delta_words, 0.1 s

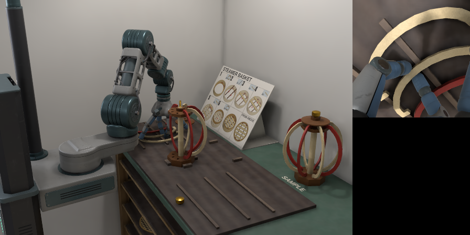R -65 722 1757, 0 100 0, -49 0 87, 9, tips 0 -13 158, 114 0 146, 0 15 158, -114 0 146. Base. Camera 753, -1 35 94, 100 2 0

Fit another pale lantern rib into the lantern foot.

R up 7 close 9t500505498i496500503m500492497r504500503 B500500500
